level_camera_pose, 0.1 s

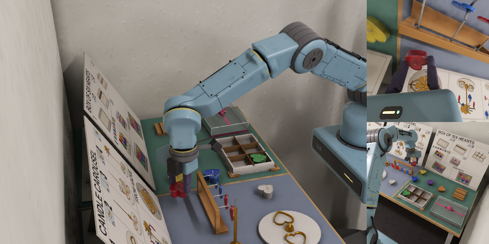R -24 683 974, 0 100 0, 72 0 -70, 41. Camera 745, -2 46 89, 100 4 0
R494671493500600500572500430041

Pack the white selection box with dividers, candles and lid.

R497660496500600500551500414032
